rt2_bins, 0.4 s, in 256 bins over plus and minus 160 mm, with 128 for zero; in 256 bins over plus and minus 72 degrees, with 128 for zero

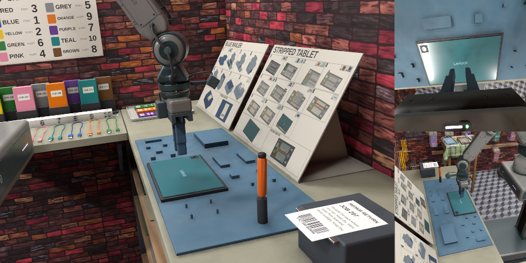R 511 98 79, 0 0 -100, 5 -100 0, 23. Base. Camera 406 -747 359, 17 95 -28, 98 -19 -8

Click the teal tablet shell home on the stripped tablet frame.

0 128 128 160 128 128 128 57 128 128 128
